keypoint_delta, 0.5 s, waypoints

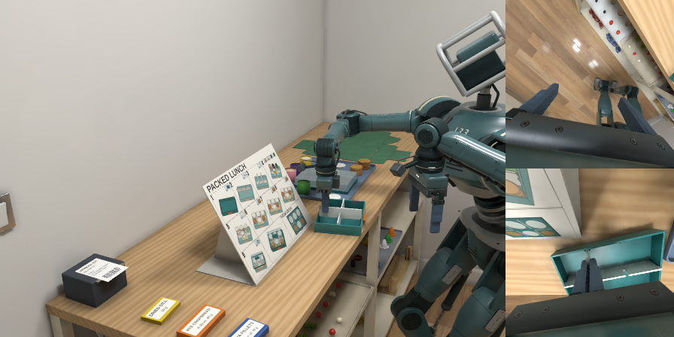R 218 694 1535, 1 100 0, 27 0 96, 3. L 394 531 1107, 0 100 0, -10 0 99, 110. Base. Camera 751, -1 34 94, 100 3 0

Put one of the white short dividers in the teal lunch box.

R498504499499499496502499505 L500500500 B500500500
